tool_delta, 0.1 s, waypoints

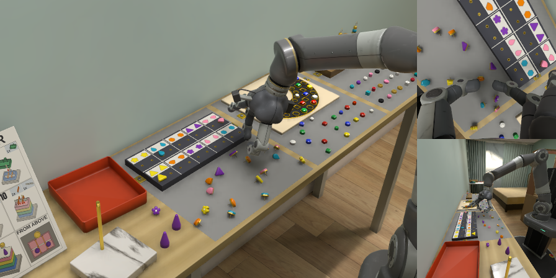R 146 882 1190, -29 96 3, -13 -7 99, 23, tips 0 -24 158, 30 125 156, 0 22 161, -30 125 157. Base. Camera 939, 3 59 81, 100 -5 0

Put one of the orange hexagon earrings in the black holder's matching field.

R493489515501506502501t500500500i500500500m500500500r500500500 B500500500
